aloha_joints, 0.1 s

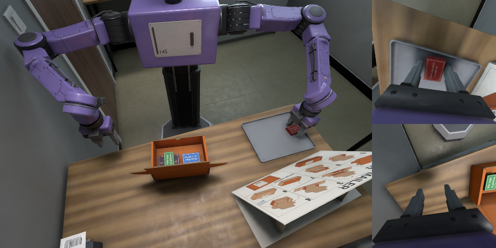R joints 102 63 76 110 -55 -102 73, 477 -273 976, 0 0 -100, -9 100 0, 50. L joints 120 95 42 106 -72 -88 -33, 393 493 859, 0 0 -100, 95 32 0, 54. Torso joints 772. Base. Camera 839 37 1579, -57 -2 -82, 3 100 -5
[2.096, 1.666, 0.739, 1.852, -1.255, -1.532, -0.572, 0.57, 1.778, 1.108, 1.324, 1.926, -0.953, -1.784, 1.271, 0.53, 0.772, 0.000, 0.000, 0.000]

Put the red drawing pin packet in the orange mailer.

[2.096, 1.666, 0.740, 1.852, -1.255, -1.532, -0.572, 0.54, 1.778, 1.108, 1.324, 1.926, -0.953, -1.784, 1.271, 0.53, 0.772, 0.000, 0.000, 0.000]
